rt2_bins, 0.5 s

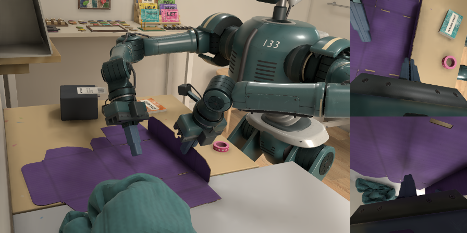R 533 34 837, 5 61 -79, -93 -25 -26, 0. L 423 93 844, -5 -50 -87, -99 12 -1, 2. Base. Camera 964 718 1275, -57 -72 -39, -80 60 7

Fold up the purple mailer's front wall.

0 111 82 155 101 103 189 252 128 128 128 128 128 128 255 128 128 128
